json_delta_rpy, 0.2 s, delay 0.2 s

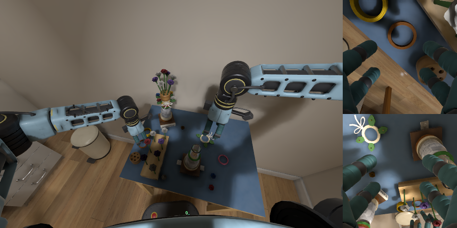R 381 -182 239, -1 1 -100, -89 46 1, 50, tips 19 -33 131, 19 33 131, -19 33 131, -19 -33 131. L 451 134 83, 0 1 -100, -86 -50 0, 50, tips 19 33 131, 19 -33 131, -19 -33 131, -19 33 131. Base. Camera 130 -6 648, 63 -5 -78, -7 -100 0

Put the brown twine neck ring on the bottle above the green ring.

{"right": {"position": {"x": 22.0, "y": -26.0, "z": -4.9}, "rotation": {"roll": 0.4, "pitch": 0.0, "yaw": 7.6}, "grip": 0.45}, "left": {"rotation": {"roll": 0.3, "pitch": 0.2, "yaw": -0.4}}}
